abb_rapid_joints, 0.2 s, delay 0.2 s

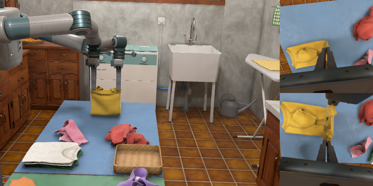R joints 99 -5 -112 91 -81 74 -88, 517 108 957, 0 -13 -99, 1 -99 13, 5. L joints 66 25 -62 89 -109 99 57, 657 108 957, 0 -13 -99, 0 -99 13, 6. Torso joints 772. Base. Camera 766 -1650 1476, 1 95 -30, 100 0 3
T_ROB_R: MoveAbsJ [99.2,-4.7,-112.3,91.3,-80.7,74.4,-88.0], vmax, fine, tool0;
T_ROB_R: g_MoveTo 5.4;
T_ROB_L: MoveAbsJ [66.0,24.8,-62.1,89.2,-109.0,99.5,56.9], vmax, fine, tool0;
T_ROB_L: g_MoveTo 6.3;
Set_torso [771.8];
Set_base [0.0,0.0,0.0];

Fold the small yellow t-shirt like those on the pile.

T_ROB_R: MoveAbsJ [99.5,-6.2,-111.7,89.6,-79.9,75.4,-88.3], vmax, fine, tool0;
T_ROB_R: g_MoveTo 7.2;
T_ROB_L: MoveAbsJ [66.3,26.2,-61.6,89.9,-107.9,99.5,56.3], vmax, fine, tool0;
T_ROB_L: g_MoveTo 7.0;
Set_base [-0.2,0.0,0.0];
